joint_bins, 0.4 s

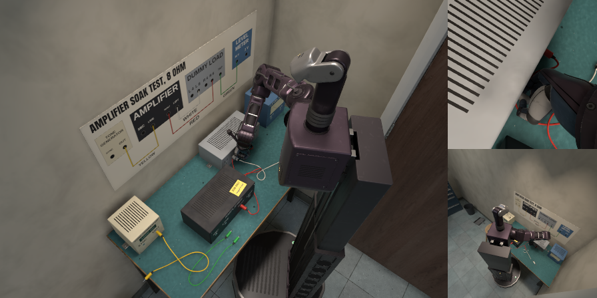R joints 53 61 -121 104 28 -47 -150, 305 -294 39, 46 36 -81, -43 -71 -56, 2, tips 10 29 89, 15 50 92, 5 37 54, -9 36 48, -18 35 43. Torso joints 871. Base. Camera 179 592 1234, 12 -61 -78, -98 -18 -2

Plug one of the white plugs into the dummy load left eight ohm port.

125 129 129 134 122 124 134 44 128 115 132 125 143 132 128 127 133 128 126 131 128 127 132 128 128 128 128
